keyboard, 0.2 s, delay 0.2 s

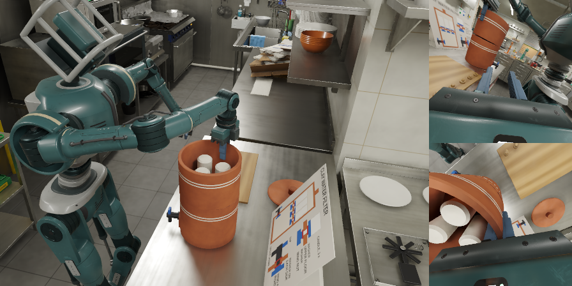R 62 644 1009, 1 100 3, 52 -4 85, 9. L -117 770 1353, 8 -10 -99, -97 -22 -5, 34. Base. Camera 919, 2 51 86, 100 -4 0

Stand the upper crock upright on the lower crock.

R> d1 f3 w2 k1 x9
